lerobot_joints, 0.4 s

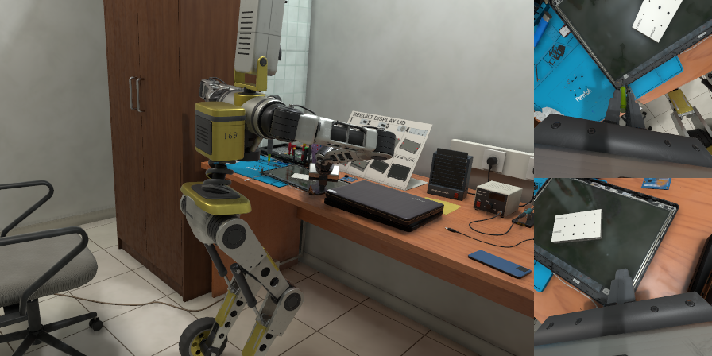R joints 79 25 -110 113 -143 45 59, 406 45 772, 37 50 -78, 79 -61 -2, 0. L joints 114 80 -119 131 -91 85 -164, 313 310 868, -1 3 -100, -57 -82 -2, 10. Torso joints 336. Base. Camera -671 -1324 1320, 49 82 -29, 86 -50 4
{"right_j1.pos": 79.3, "right_j2.pos": 25.0, "right_j3.pos": -110.1, "right_j4.pos": 112.6, "right_j5.pos": -143.2, "right_j6.pos": 44.9, "right_j7.pos": 59.4, "right_grip.pos": 0, "left_j1.pos": 114.3, "left_j2.pos": 79.7, "left_j3.pos": -119.2, "left_j4.pos": 131.2, "left_j5.pos": -90.7, "left_j6.pos": 84.9, "left_j7.pos": -164.3, "left_grip.pos": 9, "t1.pos": 336.0, "forward.pos": 0.0, "left.pos": 0.0, "turn_left.pos": 0.0}

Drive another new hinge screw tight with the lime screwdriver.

{"right_j1.pos": 79.1, "right_j2.pos": 24.8, "right_j3.pos": -110.1, "right_j4.pos": 112.1, "right_j5.pos": -143.2, "right_j6.pos": 44.7, "right_j7.pos": 59.4, "right_grip.pos": 0, "left_j1.pos": 114.6, "left_j2.pos": 79.9, "left_j3.pos": -118.7, "left_j4.pos": 131.2, "left_j5.pos": -90.4, "left_j6.pos": 85.2, "left_j7.pos": -161.7, "left_grip.pos": 0, "t1.pos": 335.9, "forward.pos": -0.1, "left.pos": 0.0, "turn_left.pos": 0.0}
